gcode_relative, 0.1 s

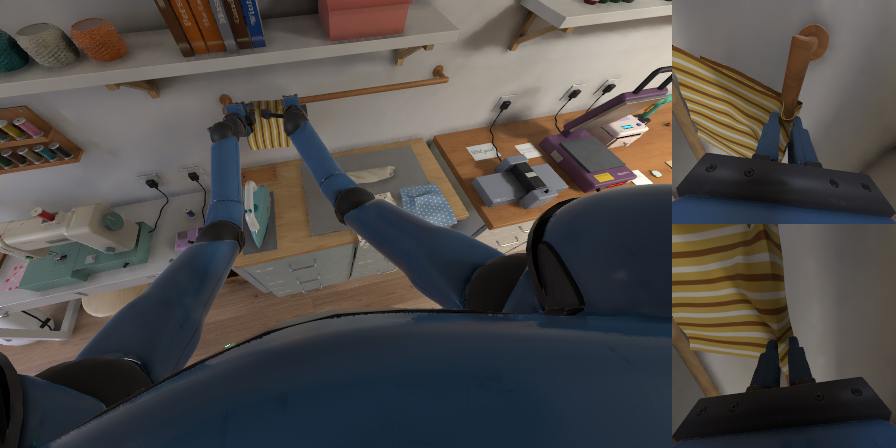R 883 -32 1207, 95 0 -31, 31 -1 95, 16. L 883 118 1207, 92 -24 -30, 31 0 95, 17. Base. Camera 93 -15 1715, 47 -11 -88, -23 -97 0

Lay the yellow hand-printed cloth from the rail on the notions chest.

T1 G91 G1 X-1.3 Y-0.5 Z0.1 A0.0 B0.0 C0.0 S13.3
T2 G91 G1 X-1.0 Y0.8 Z0.8 A0.1 B0.3 C0.0 S13.8
